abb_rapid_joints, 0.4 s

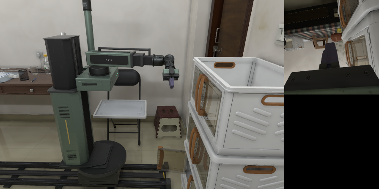R joints 10 46 46 -48 -80 81, 545 -219 965, 6 -75 -66, 100 7 0, 0. Torso joints 615. Base. Camera 406 -1309 1344, -4 93 -38, 100 4 0
MoveAbsJ [9.6,45.8,45.8,-48.2,-79.6,80.9], vmax, fine, tool0;
g_MoveTo 0.0;
Set_torso [615.1];
Set_base [0.0,0.0,0.0];

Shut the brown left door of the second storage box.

MoveAbsJ [9.4,45.7,45.7,-48.8,-79.7,81.1], vmax, fine, tool0;
Set_torso [567.2];
Set_base [0.2,0.0,0.0];
